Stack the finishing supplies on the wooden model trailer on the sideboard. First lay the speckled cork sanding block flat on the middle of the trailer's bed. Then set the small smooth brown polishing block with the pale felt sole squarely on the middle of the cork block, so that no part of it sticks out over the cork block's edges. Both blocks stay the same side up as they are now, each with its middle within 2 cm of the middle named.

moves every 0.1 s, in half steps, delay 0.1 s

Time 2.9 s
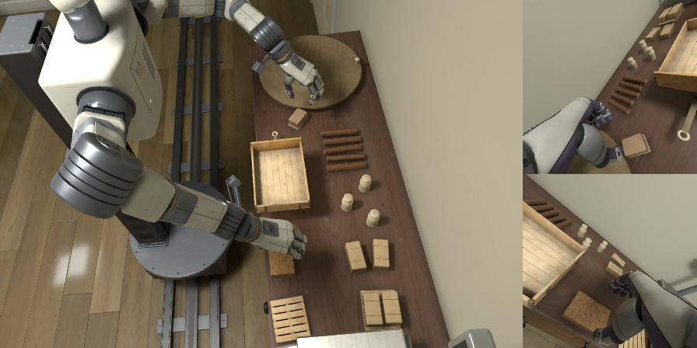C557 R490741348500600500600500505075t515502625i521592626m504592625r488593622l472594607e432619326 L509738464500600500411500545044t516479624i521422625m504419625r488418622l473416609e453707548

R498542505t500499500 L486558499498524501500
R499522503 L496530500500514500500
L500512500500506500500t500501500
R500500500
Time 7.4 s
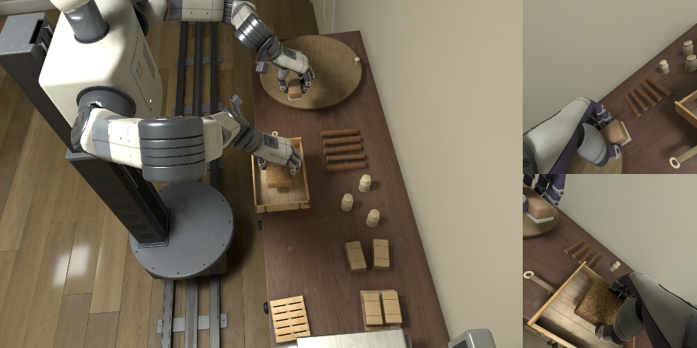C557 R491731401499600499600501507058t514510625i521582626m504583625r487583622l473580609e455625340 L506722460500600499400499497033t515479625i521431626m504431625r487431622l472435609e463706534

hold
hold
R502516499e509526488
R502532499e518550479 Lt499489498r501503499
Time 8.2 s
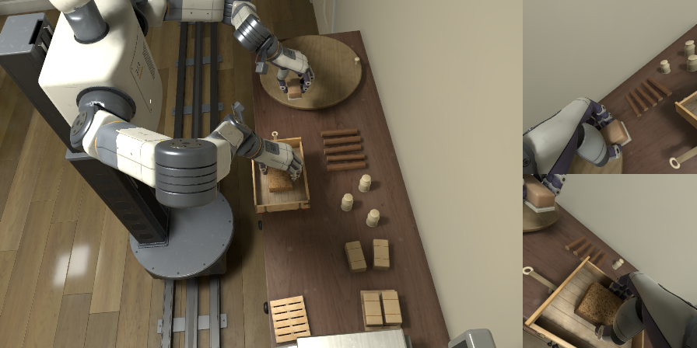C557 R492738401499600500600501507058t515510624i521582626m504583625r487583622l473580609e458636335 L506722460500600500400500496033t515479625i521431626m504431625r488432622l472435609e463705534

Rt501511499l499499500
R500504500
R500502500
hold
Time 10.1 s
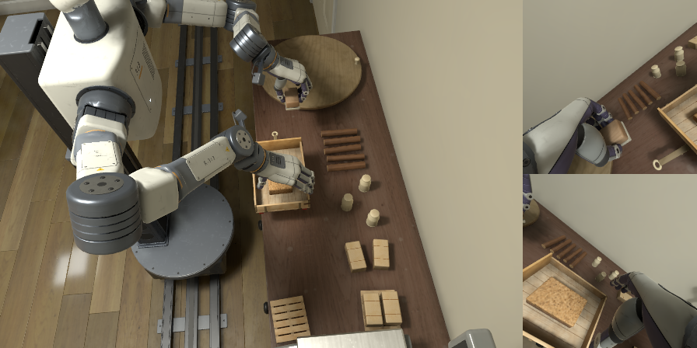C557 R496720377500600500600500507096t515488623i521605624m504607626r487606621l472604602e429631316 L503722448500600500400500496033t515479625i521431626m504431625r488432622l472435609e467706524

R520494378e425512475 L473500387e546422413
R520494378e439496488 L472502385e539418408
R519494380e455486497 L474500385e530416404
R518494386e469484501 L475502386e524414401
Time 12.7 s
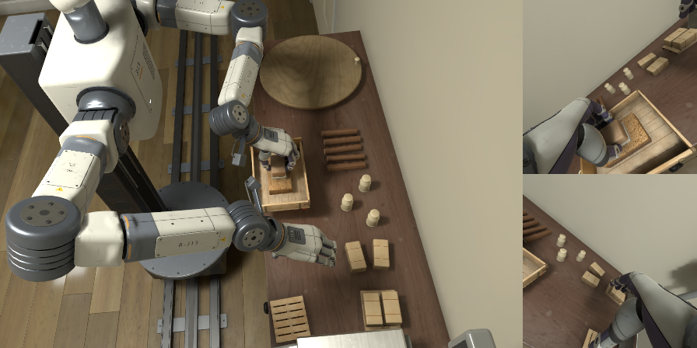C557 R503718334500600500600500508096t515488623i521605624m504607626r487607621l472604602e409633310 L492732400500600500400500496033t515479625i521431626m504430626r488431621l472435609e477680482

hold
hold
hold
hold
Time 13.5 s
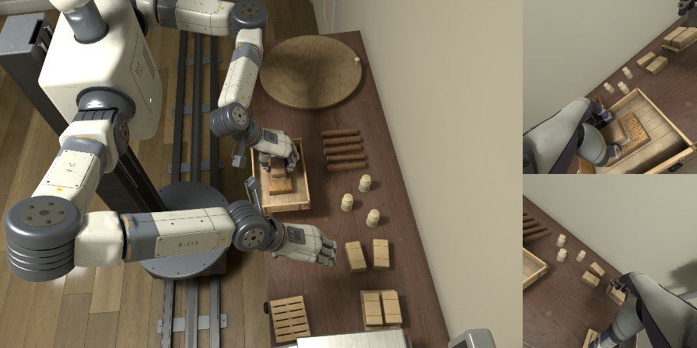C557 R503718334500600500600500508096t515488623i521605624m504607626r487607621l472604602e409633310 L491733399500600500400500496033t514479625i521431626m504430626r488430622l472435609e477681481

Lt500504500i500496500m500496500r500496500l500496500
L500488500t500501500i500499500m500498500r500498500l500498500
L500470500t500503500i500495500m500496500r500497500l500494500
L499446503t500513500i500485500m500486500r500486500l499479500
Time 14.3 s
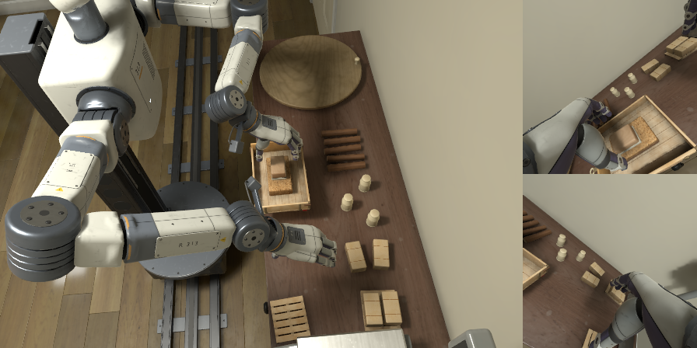C557 R503718334500600500600500508096t515488623i521605624m504607626r487607621l472604602e409633310 L491719402500600500400500497085t514504625i521403626m504406627r488404622l471405607e478671484

L496458607l500493496e502446604
L494470599l499494497e497466595
L494480578
L498486551
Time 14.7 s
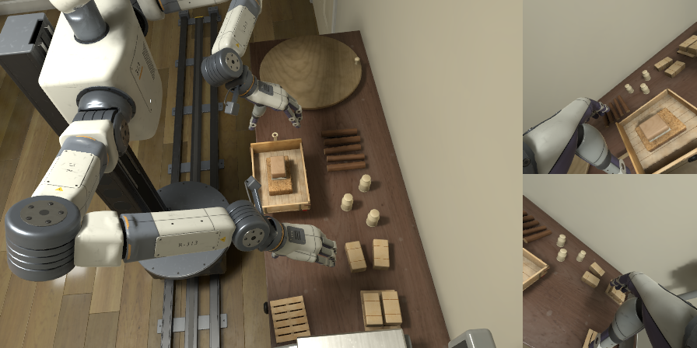C557 R503718334500600500600500508096t515488623i521605624m504607626r487607621l472604602e408633310 L490710421500600499400500497096t515512623i521394624m504394625r488394622l473398603e479660502

L499494523
hold
hold
hold
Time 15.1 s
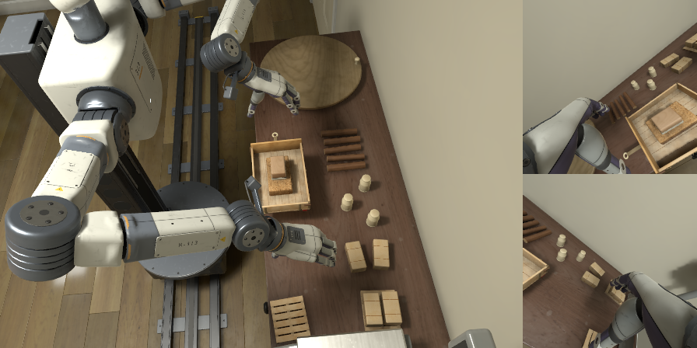C557 R503718334500600500600500508096t515488623i521605624m504607626r487607621l472604602e408633310 L490708427500600500400500497096t515512623i521394624m504394625r488393621l472396602e478659509

hold
hold
hold
hold
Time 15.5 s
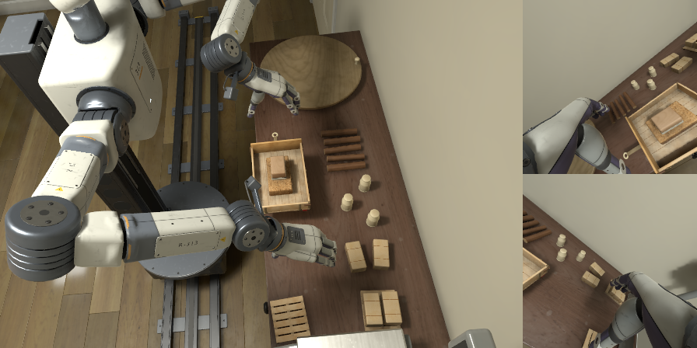C557 R503718334500600500600500508096t515488623i521605624m504607626r487607621l472604602e409633310 L490708427500600500400500497096t515512623i521394624m504394625r488393621l472396602e478659509

hold
hold
hold
hold
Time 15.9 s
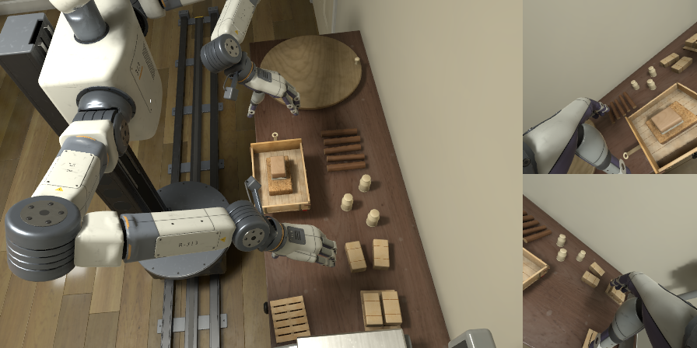C557 R503718334500600500600500508096t515488623i521605624m504607626r487607621l472604602e409633310 L490708427500600500400500497096t515512623i521394624m504394625r488393621l472396602e478659509

done
